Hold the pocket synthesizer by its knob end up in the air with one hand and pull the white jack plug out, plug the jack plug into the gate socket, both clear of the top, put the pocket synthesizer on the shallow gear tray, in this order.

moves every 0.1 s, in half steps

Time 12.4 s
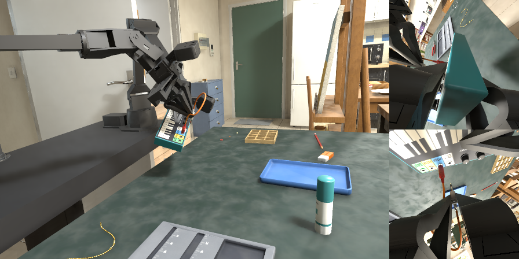C514 R499529404557580518520465592007 L488539417502547412469584544023

R456452486508496497500
R465452475
R472458469510496496500
R483468463
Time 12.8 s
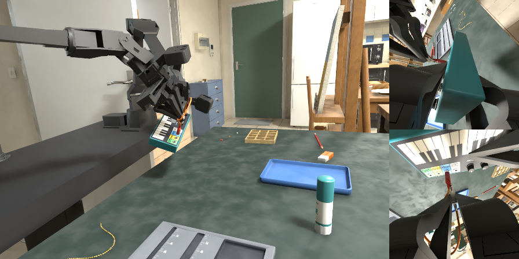C514 R493530403555581521518464591007 L486539417500547412471584545024

R497480462508496497500
R512496466505496498500
R521512470502498501500
R517514479
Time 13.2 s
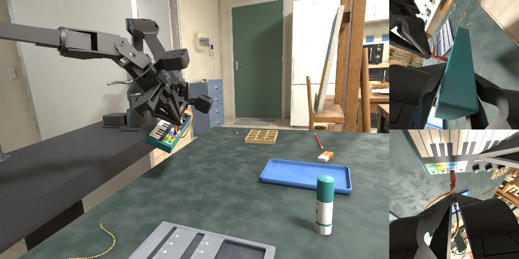C514 R493532400554580525516461591007 L486539417500547412470584545023

R507524488499502502500
R498524499499500502500
R495518502
R495514502
